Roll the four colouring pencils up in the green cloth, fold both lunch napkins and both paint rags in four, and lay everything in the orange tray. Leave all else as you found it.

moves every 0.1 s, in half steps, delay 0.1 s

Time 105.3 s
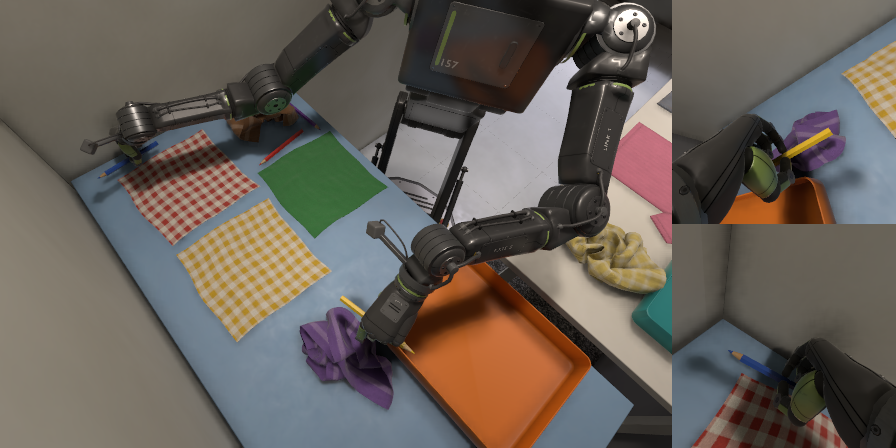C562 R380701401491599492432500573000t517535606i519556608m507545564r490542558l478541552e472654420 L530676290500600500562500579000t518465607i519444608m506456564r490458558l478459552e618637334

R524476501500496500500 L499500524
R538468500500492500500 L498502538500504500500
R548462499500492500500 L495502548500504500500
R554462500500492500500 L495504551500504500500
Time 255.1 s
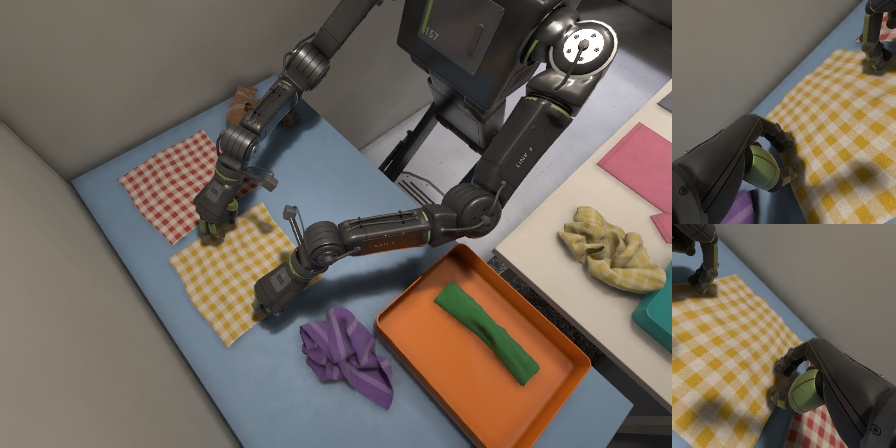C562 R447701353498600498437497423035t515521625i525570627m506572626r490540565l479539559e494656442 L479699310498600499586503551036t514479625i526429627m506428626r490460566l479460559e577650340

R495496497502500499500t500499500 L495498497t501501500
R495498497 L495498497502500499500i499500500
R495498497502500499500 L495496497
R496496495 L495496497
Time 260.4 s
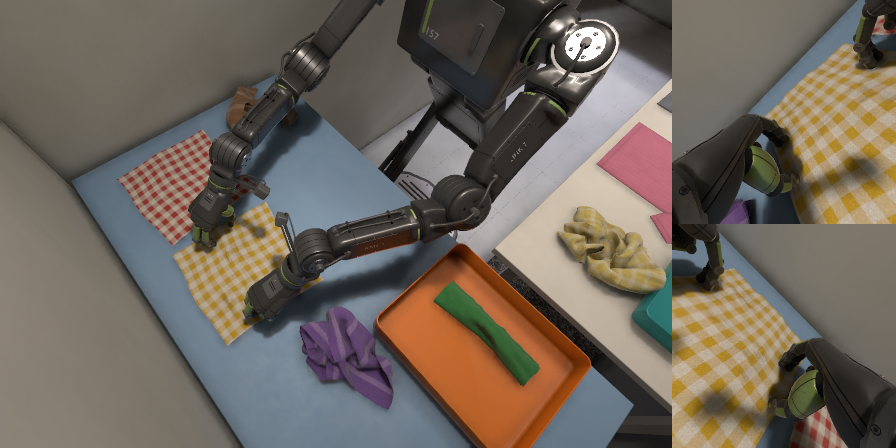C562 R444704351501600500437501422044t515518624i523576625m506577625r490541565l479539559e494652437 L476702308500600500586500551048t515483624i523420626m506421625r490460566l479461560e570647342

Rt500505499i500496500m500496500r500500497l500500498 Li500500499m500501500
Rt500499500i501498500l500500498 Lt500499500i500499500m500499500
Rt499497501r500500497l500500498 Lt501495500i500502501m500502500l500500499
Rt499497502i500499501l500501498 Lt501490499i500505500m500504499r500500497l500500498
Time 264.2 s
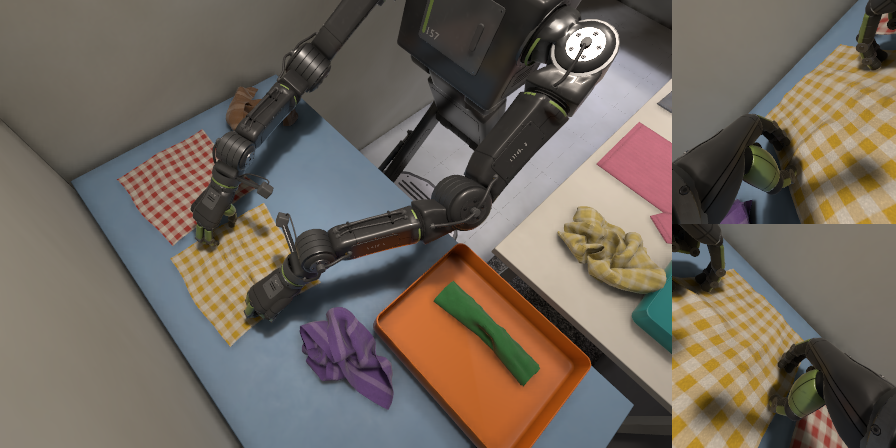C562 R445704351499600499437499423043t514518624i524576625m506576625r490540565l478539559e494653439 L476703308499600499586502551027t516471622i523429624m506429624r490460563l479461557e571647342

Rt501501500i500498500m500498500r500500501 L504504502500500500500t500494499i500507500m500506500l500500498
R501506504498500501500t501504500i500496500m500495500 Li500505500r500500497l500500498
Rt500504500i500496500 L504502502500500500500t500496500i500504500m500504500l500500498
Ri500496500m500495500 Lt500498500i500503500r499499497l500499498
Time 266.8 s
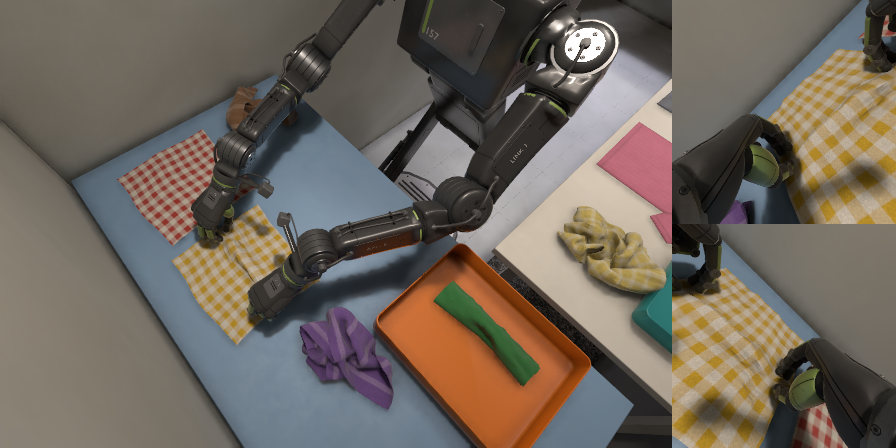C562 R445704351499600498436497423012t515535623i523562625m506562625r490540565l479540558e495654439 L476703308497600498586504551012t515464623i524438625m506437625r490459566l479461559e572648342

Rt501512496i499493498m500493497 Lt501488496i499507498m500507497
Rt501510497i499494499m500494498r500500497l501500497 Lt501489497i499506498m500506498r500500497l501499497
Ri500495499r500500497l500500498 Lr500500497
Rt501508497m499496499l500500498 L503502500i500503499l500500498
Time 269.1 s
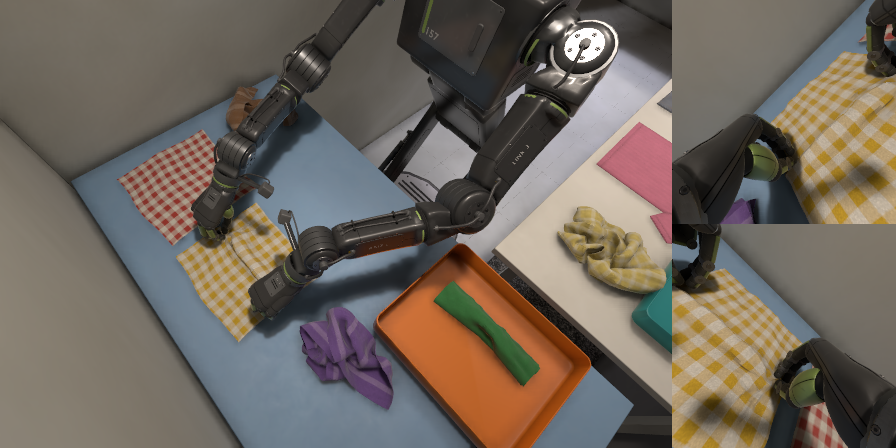C562 R445704351499600498436497423000t516542623i524555624m506554624r490543556l478542551e495654440 L477700308497600498586504551005t515463624i524443625m506443625r490460564l478461558e573648341

L504498505e499496496
L505498503i499497500
L504496502
L505498503502500499500
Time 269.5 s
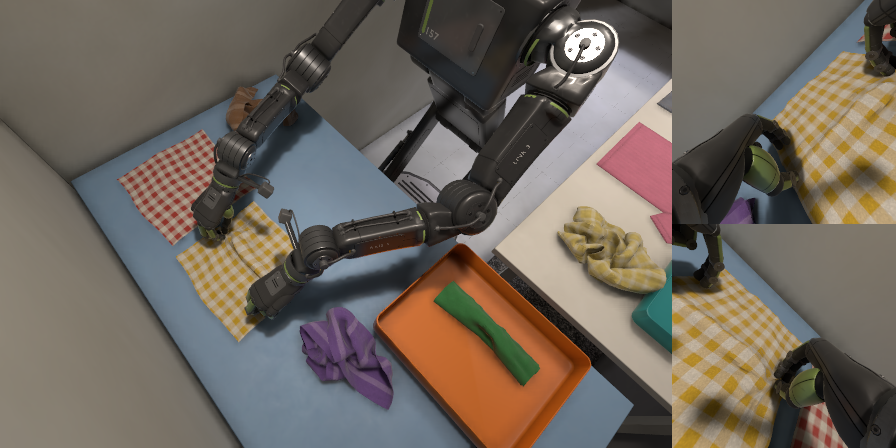C562 R445704351499600498436497423000t516542623i524555624m506554624r490543556l478542551e495654440 L477700308497600498586504551041t515481624i524425625m506425625r490460566l479461560e574648341

hold
L503498503
L503498503
L504498505
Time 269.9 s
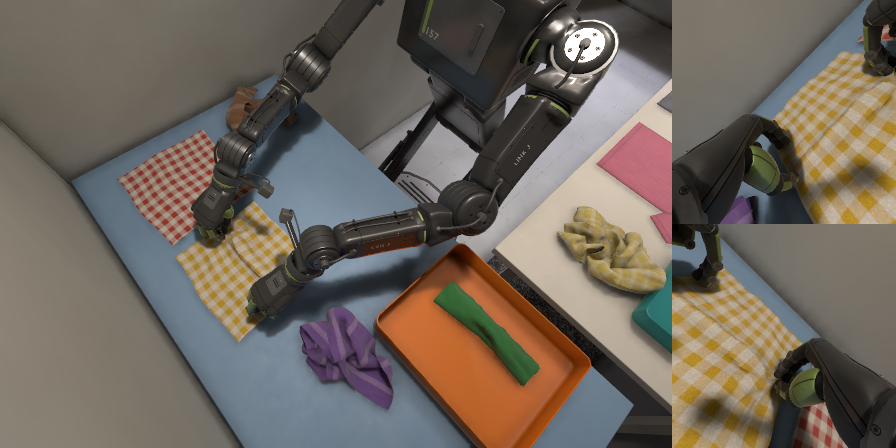C562 R445704351499600498436497423000t516542623i524555624m506554624r490543556l478542551e495654440 L478700309497600499586503551042t515482624i524425625m506425625r490460566l479461560e574648341

hold
L504498502
hold
hold
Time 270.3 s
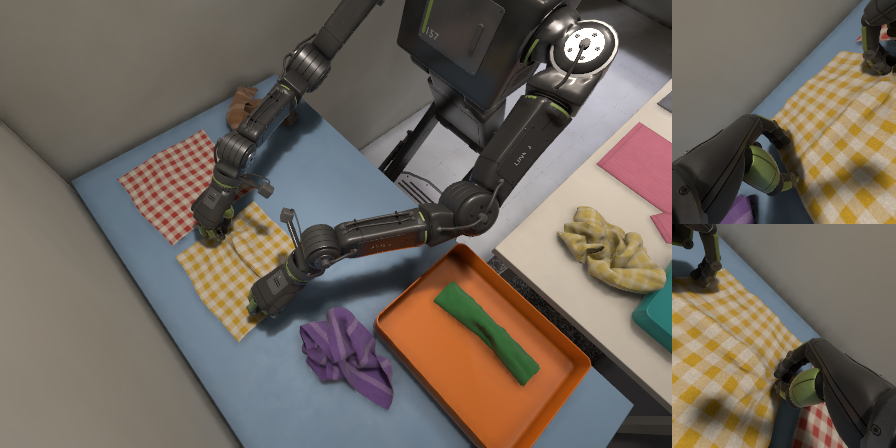C562 R445704351499600498436497423000t516542623i524555624m506554624r490543556l478542551e495654440 L478700309498600499586503551042t515482624i524425625m506425625r490460566l479461560e575649340

L501498504m500499500
L505498509499500498500t500502500i500498500m500498500
L507498515
L509498514
L507500512502500499500
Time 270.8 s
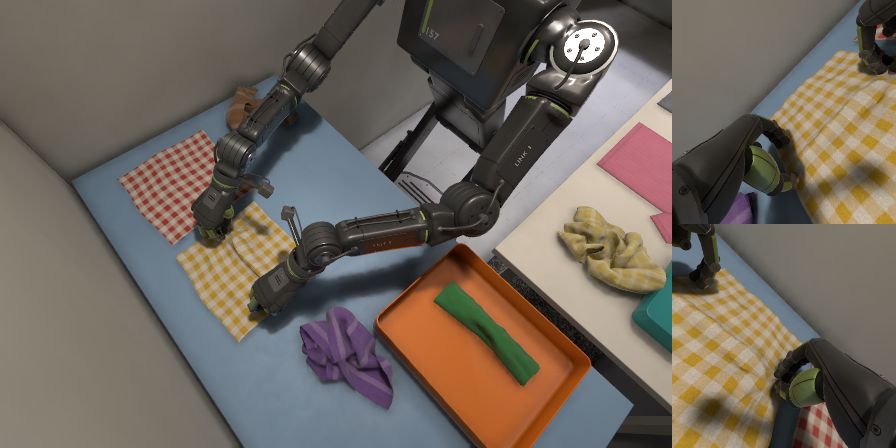C562 R445704351499600498436497423000t516542623i524555624m506554624r490543556l478542551e495654440 L479700311498600498586502551045t515483624i524423625m506423625r490460566l479461560e576650341

L505502509
L501506504
L501506502
L501506502
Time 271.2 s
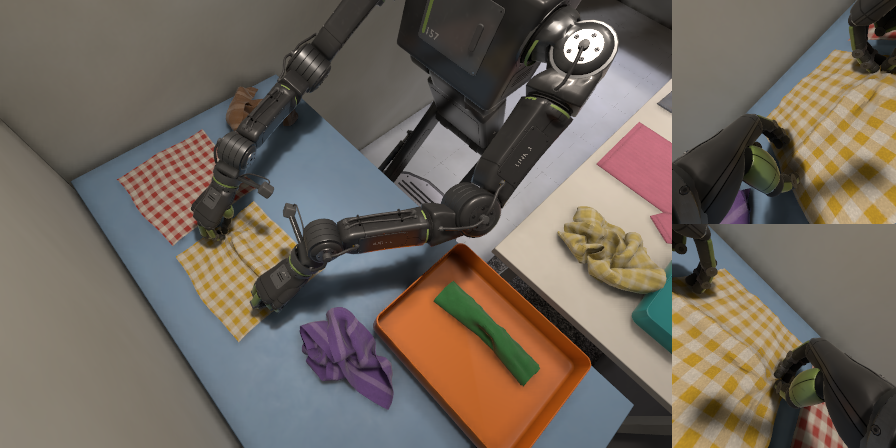C562 R445704351499600498436497423000t516542623i524555624m506554624r490543556l478542551e495654440 L480701312499600499586502551046t515483624i524423625m506423625r490460566l479461560e576651341

L501506502
L501506502
hold
hold
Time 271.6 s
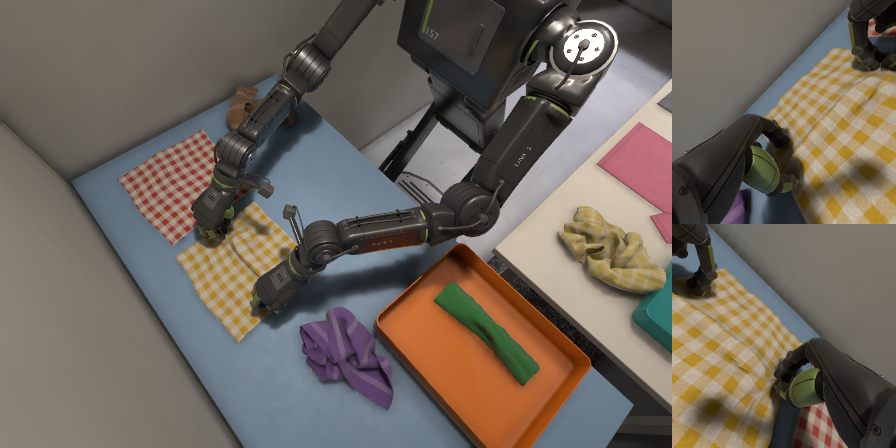C562 R445704351499600498436497423000t516542622i524555624m506554624r490543556l478542551e495654440 L479702312499600499586502551046t514484624i524423625m506423625r490460566l479461560e576651341

Ri498494498
Lt501495500i500502500m500502500
Lt501489499i500505500m500505499r500500498l500499498
L504504502498500501500t502482497i499508499m500508498r500500497l501500497
Lt502482497i499509499m500508498r500500497l501500497
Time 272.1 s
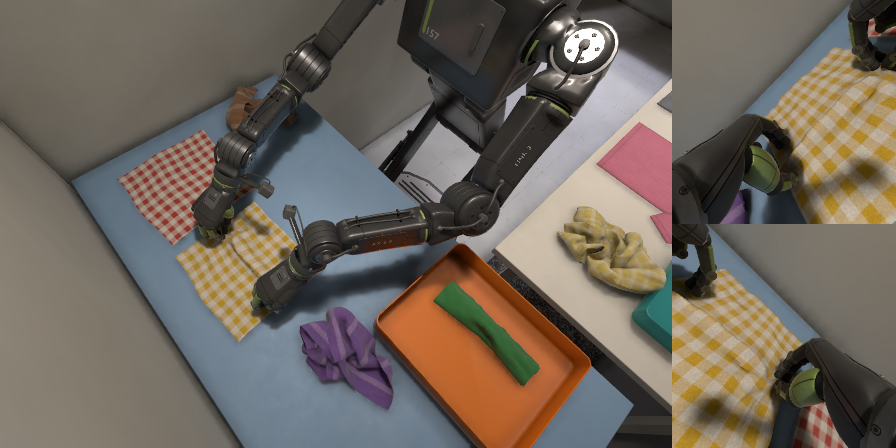C562 R445704351499600498436497423000t516542623i523555625m506554624r490543556l478542551e495654439 L480702312499600499586501551037t515478624i524426625m506426625r490460565l478461559e576651341

L503504500500500503500t501487497i499508499m500507499r500500497l501499497
L503502500i500506499m500505499r500500497l501500498
L504502502498500501500t500496499i500505499m500505499r500500497l500500498
Lt500501501i500502500m500502500r500500497l500500498
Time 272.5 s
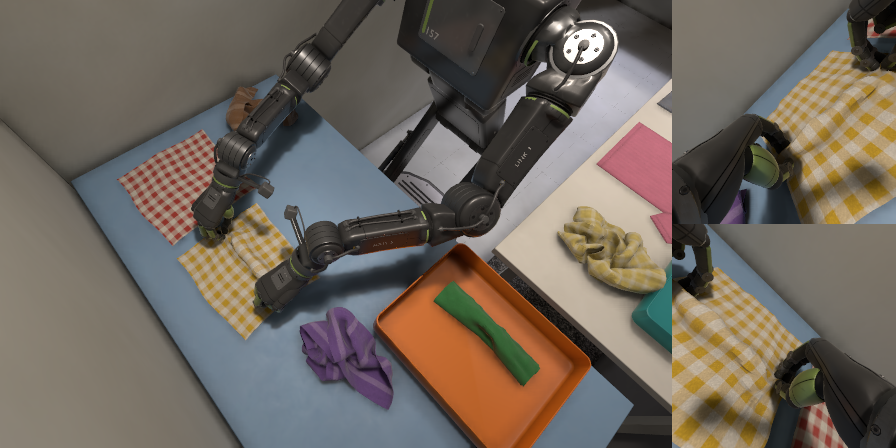C562 R445704351499600498436497423000t516541623i523555625m506554624r490543556l478542551e495654439 L479703312497600499586503551012t516462621i523435624m506435623r490460561l479460555e577652341

L503500500498500501500t500499500i500502500m500502500l500500498
Lt500501501m500501501r500499497l500499498
L503500500498500501500t500496499i500504500m500503500
Lm500503500l500499499
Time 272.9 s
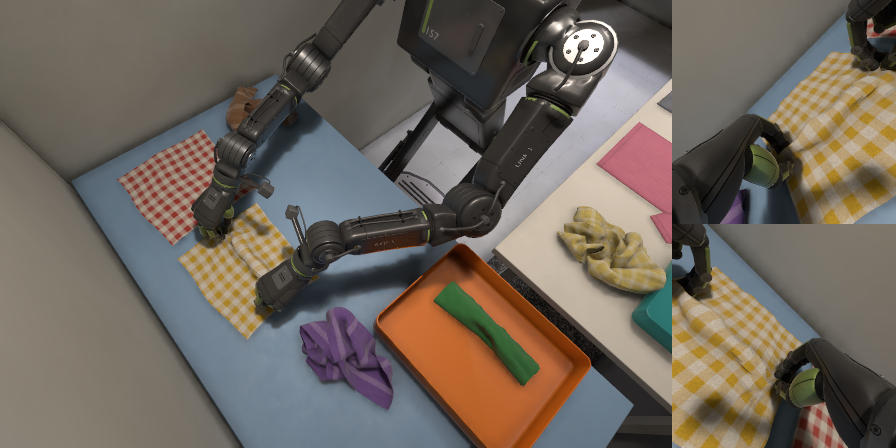C562 R445704351499600498436497423000t516541623i523555625m506554624r490543556l478542551e495654439 L479703312496600498586505551010t516462621i523437624m506438623r490460558l479460552e578652341

L504500502498500501500t500494498i500505499m500504499r500499499l500499499
L504502502498500504500t500495499m499504499
Lt500495499i500503499r499499499l500499499
L503500500498498501500i499503500m500503500r499499499
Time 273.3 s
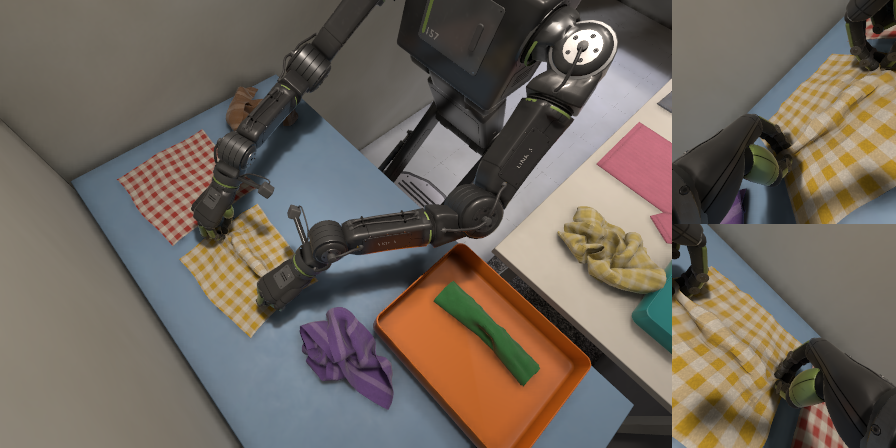C562 R445704351499600498436497423000t516541623i523555625m506554624r490543556l478542551e495654439 L480703312493600496586507550000t516457620i523442623m506442622r490459557l478459551e579653341

Lt500496499r500498499
L501502502498500501500i499504500m500503500
Lt500494499i500505499m500503499r500499500
L503502500m500504499
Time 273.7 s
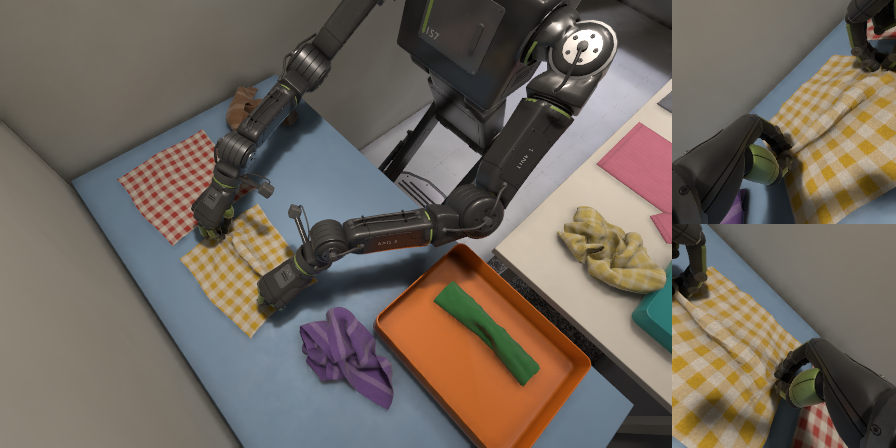C562 R445704351499600497436497423000t516542623i523555625m506554624r490543556l478542551e495654439 L480703312492600495586509551000t516457621i523443624m506444623r490457556l478458551e579654342

Lt501493498i500505499
Lt501493497i499506498m500505498
Lt501492497
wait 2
R503496503 L501498502
R503490503501500502500 L503490503
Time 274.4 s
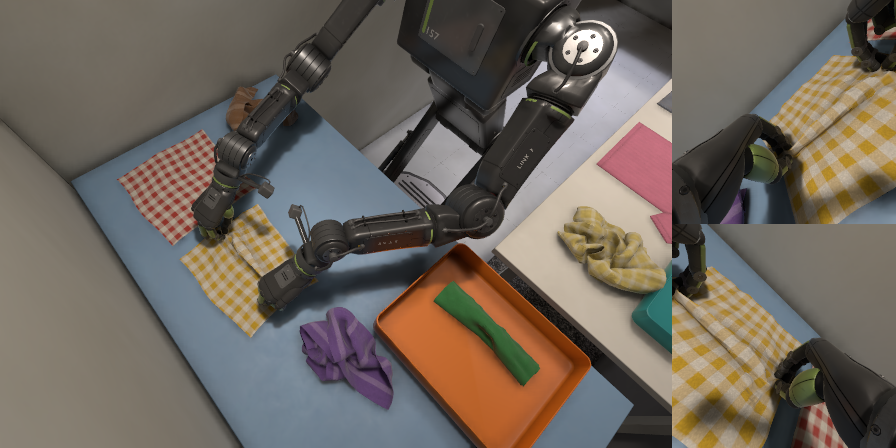C562 R445704351499600498436497423000t516542623i523555625m506554624r490543556l478542551e495654439 L480703312492600495586509551000t516456621i523443624m507444623r490457556l478458551e580654341

R504482505498500501500 L503480503
R507474505498500501500i499494498 L503474503502500499500i499506498
R505470503498500501500t501511496 L501470504
R505470503498500501500 L501470504500500497500
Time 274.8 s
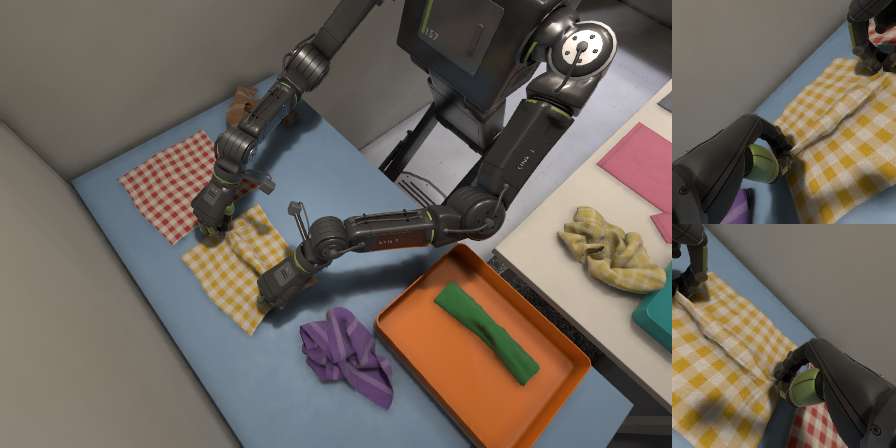C562 R445701352498600497436496423000t516542622i523555625m506553624r490543556l478542551e494655441 L480699312493600496586508551000t516456621i524443624m507444623r490457556l478458551e580653341

R504470505498500501500 L503470503m499505498
R504472505498500501500t501512496i499493498 L503472503502500499500
R504478502 L503478503502500499500
R504484502 L503482503
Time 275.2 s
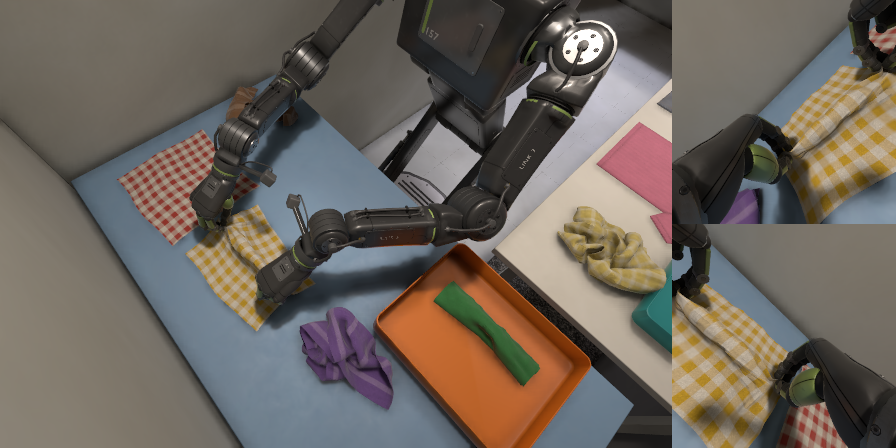C562 R446695352497600496436495423000t516542623i523555625m506553624r490543556l478542551e494655442 L480694313495600497586506551000t516456621i524443624m506444624r490457556l478458551e580652339

Rt501512495i499493497m499494497
R501494502
Ri499493497
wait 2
R503502500m500494498
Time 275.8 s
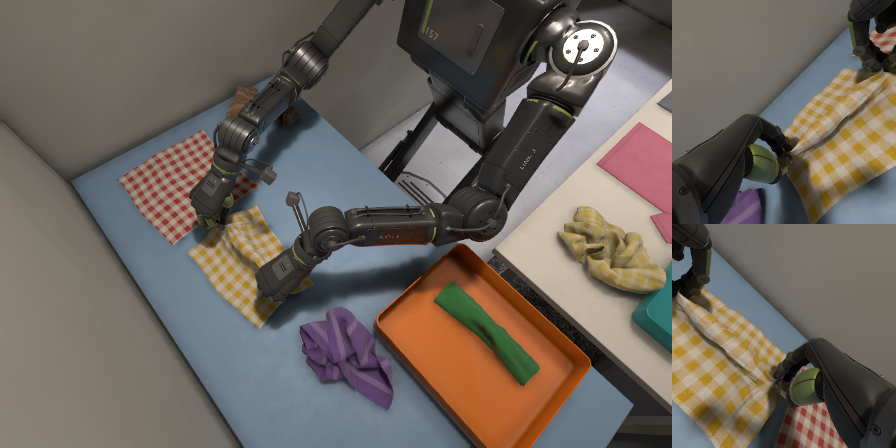C562 R446693352497600496436495423000t515543623i524554625m506553624r490543556l478542551e493655443 L480692313495600497586506551000t516456621i524443624m506444624r490457556l478458551e580651339

R502506499t501503498i499501499m500501499r500499502l500499501
R502508499502500499500t500486501i500514501m501514501r500498506l500499503
R502508499t500475502i500520501m500522501l501497506
R502508499t499475502i500520501m500520502l501498507
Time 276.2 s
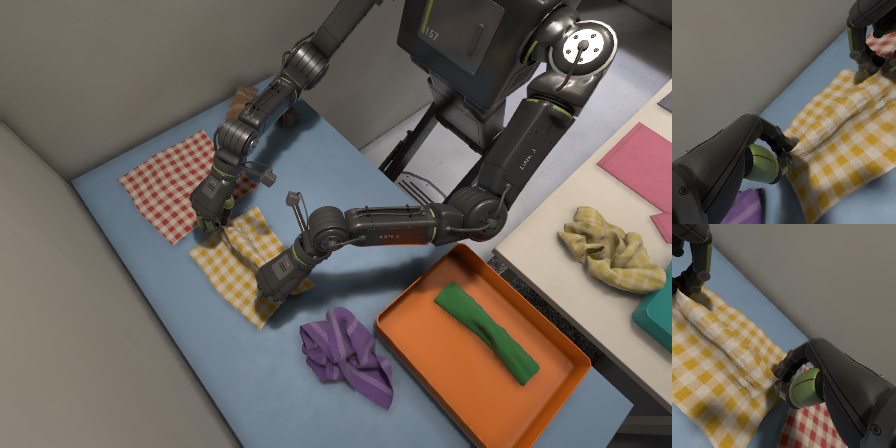C562 R446695352498600497436496423010t516536623i523562625m506561624r490541560l478541553e494655442 L480692313495600497586506551000t516456621i524444624m506444624r490457556l478458551e580651339

R501508502502500499500i500511500r500500502
R501508502m500504500r500500502
R501508502r500500502
R503508500r500500502
